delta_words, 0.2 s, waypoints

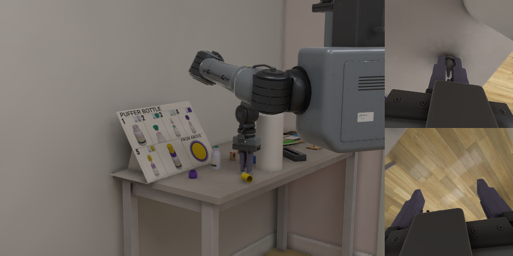R 694 150 2024, 0 100 0, 94 0 35, 94. L 201 488 1887, 0 100 0, 87 0 -50, 15. Base. Camera 510, 0 17 98, 100 0 0

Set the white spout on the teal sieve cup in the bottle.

R right 0 L left 1 up 2 tipaway 0 close 2 B500500500
